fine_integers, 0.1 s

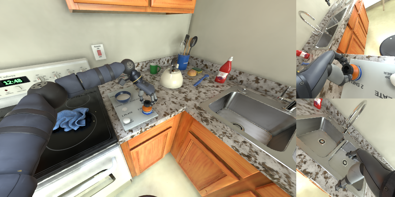R 252 -561 193, 0 0 -100, 71 -71 0, 96, tips 15 -12 123, 21 106 124, 4 106 125, -13 107 122, -28 104 102. L 560 39 71, 1 0 -100, 23 97 0, 33, tips 16 -20 124, 24 -68 125, 7 -69 125, -10 -42 56, -22 -41 52. Base. Head 4 39. Camera 135 6 448, 78 5 -63, 7 -100 0
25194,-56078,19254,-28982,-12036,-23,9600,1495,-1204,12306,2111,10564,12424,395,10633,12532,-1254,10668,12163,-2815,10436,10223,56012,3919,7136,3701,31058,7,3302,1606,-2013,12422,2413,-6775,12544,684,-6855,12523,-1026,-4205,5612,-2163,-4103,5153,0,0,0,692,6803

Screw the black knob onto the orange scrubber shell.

25293,-56085,19224,-28977,-12032,-9,9600,1492,-1200,12307,2113,10562,12425,393,10631,12533,-1256,10666,12164,-2816,10434,10224,56091,4115,6626,11014,29387,66,1844,1705,-5715,11121,2108,-4810,11912,586,-4902,11769,-1047,-4227,5569,-2164,-4203,5053,3,-1,0,667,6803
